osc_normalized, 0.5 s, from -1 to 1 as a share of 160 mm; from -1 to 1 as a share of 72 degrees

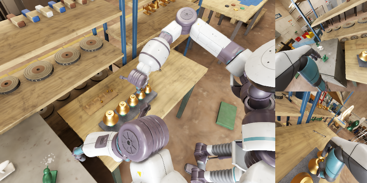R 647 -162 127, -1 0 -100, -11 -99 0, 11, tips 24 36 133, 26 80 135, 8 54 93. L 594 399 437, 0 -1 -100, -97 -24 0, 119, tips 21 14 152, 30 -130 154, 6 -130 154. Base. Camera 445 544 992, 20 -61 -77, -94 -34 3

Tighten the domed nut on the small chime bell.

[0.009, 0.000, 0.000, 0.000, -0.002, 0.811, 0.82, 0.000, 0.000, 0.000, 0.000, 0.000, 0.000, 0.000, 0.000, 0.000, 0.000, 0.000, 0.000, 0.000, 0.000, 0.000, -1.00, 0.000, 0.000, 0.000, 0.000, 0.000, 0.000, 0.000, 0.000, 0.000, 0.000, 0.000, 0.000]
